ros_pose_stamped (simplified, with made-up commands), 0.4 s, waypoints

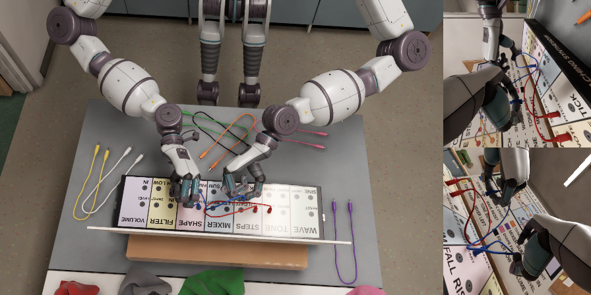R 751 -122 150, 83 -12 -54, 51 54 67, 12, tips 24 35 133, 26 81 135, 8 54 93. L 731 53 159, 85 14 -51, -21 97 -9, 0, tips 24 -43 133, 28 -68 135, 9 -56 78. Base. Camera 1060 -17 1194, -43 0 -90, -6 100 3
right_pose: {position: {x: 0.7506, y: -0.1220, z: 0.1500}, orientation: {x: 0.445, y: 0.758, z: 0.183, w: 0.441}}
right_gripper: {position: 0.0120}
right_thumb: {thumb_x: 0.0243, thumb_y: 0.0351, thumb_z: 0.1330}
right_index: {index_x: 0.0262, index_y: 0.0809, index_z: 0.1350}
right_middle: {middle_x: 0.0083, middle_y: 0.0541, middle_z: 0.0930}
left_pose: {position: {x: 0.7311, y: 0.0531, z: 0.1585}, orientation: {x: -0.114, y: 0.862, z: 0.014, w: 0.494}}
left_gripper: {position: 0.0000}
left_thumb: {thumb_x: 0.0239, thumb_y: -0.0425, thumb_z: 0.1328}
left_index: {index_x: 0.0284, index_y: -0.0680, index_z: 0.1354}
left_middle: {middle_x: 0.0092, middle_y: -0.0563, middle_z: 0.0781}
base: {forward: 0.0000, left: 0.0000, turn_left: 0.000}

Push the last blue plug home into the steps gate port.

right_pose: {position: {x: 0.7506, y: -0.1224, z: 0.1500}, orientation: {x: 0.445, y: 0.757, z: 0.183, w: 0.442}}
right_gripper: {position: 0.0115}
right_thumb: {thumb_x: 0.0242, thumb_y: 0.0358, thumb_z: 0.1331}
right_index: {index_x: 0.0262, index_y: 0.0810, index_z: 0.1350}
right_middle: {middle_x: 0.0083, middle_y: 0.0541, middle_z: 0.0931}
left_pose: {position: {x: 0.7385, y: 0.0525, z: 0.1177}, orientation: {x: -0.133, y: 0.839, z: 0.029, w: 0.527}}
left_thumb: {thumb_x: 0.0254, thumb_y: -0.0516, thumb_z: 0.1286}
left_index: {index_x: 0.0291, index_y: -0.0597, index_z: 0.1310}
left_middle: {middle_x: 0.0092, middle_y: -0.0564, middle_z: 0.0780}
